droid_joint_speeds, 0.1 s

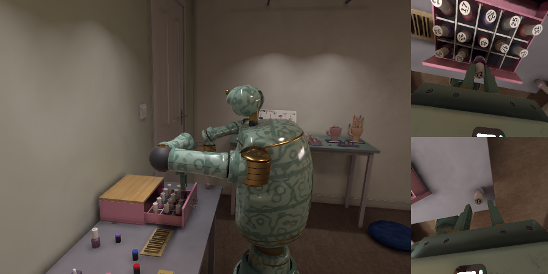R joints 84 86 -79 139 116 -104 -96, 339 -342 109, 0 0 -100, 1 -100 0, 37. L joints 105 6 -94 102 125 -104 -51, 407 -42 137, 0 0 -100, 1 -100 0, 20. Torso joints 252. Base. Camera 97 1113 661, 17 -96 -23, -98 -18 1

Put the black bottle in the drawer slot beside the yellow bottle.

[-0.08, -0.03, -0.05, -0.02, -0.15, 0.10, -0.03, 0.67, -0.09, -0.01, -0.04, 0.00, -0.11, 0.04, -0.01, 1.00, 0.000, 0.000, 0.000, 0.00]
